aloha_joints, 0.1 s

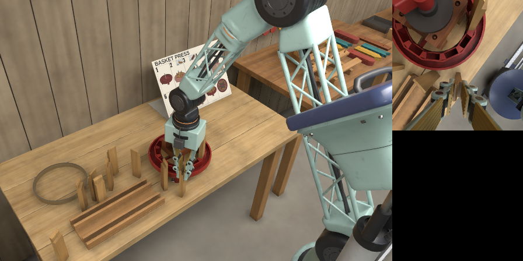R joints -8 26 126 0 29 71, 609 84 127, 0 0 -100, -89 -46 0, 15. Torso joints 23. Base. Camera -66 687 1096, 55 -53 -64, -66 -75 6
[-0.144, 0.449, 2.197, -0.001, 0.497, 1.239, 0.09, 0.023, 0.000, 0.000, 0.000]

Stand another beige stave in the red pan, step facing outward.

[-0.144, 0.449, 2.197, -0.001, 0.497, 1.239, 0.00, 0.023, 0.000, 0.000, 0.000]
